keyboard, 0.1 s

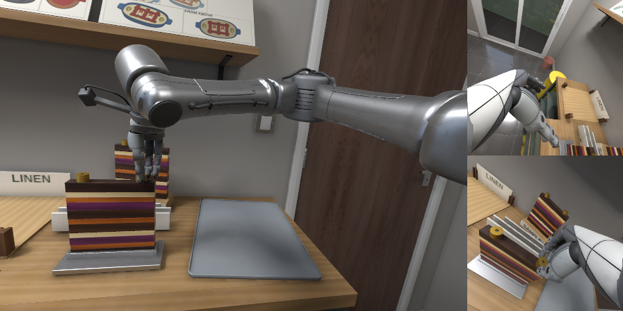R -195 168 486, -1 100 -1, -23 1 97, 17, tips 16 33 134, 25 67 135, 6 65 134, -12 61 131. L -369 15 163, -12 59 80, 86 -33 38, 104, tips 9 10 133, 25 -112 135, 7 -113 135, -11 -113 131. Base. Camera 386, 2 21 98, 100 -9 0

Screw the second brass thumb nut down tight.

R> q3 x1 ring 0 1 0 L> a1
